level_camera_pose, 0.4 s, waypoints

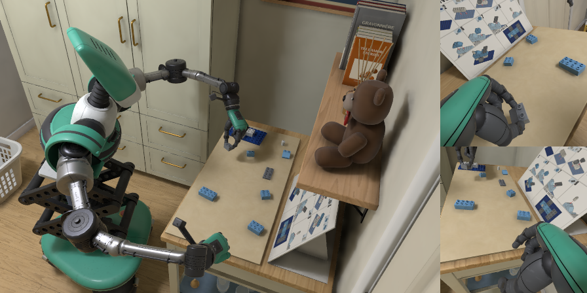R 3 956 648, -26 89 37, 80 -2 60, 36, tips 15 12 124, 15 82 126, 6 43 74, -10 40 66, -22 39 59. L 85 961 1147, -24 94 -23, -66 1 75, 13, tips 15 -28 124, 16 -67 125, 7 -45 63, -10 -42 56, -22 -42 51. Base. Camera 1057, 3 65 76, 100 -5 0
R501739412474589537580498560036t500500500i500500500m500500500r500500500l500500500 L521740537476594477434501575013t500500500i500500500m500500500r500500500l500500500 B500500500

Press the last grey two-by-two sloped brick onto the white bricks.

L535742571482594472416500555000t505461482i507539481l501500500
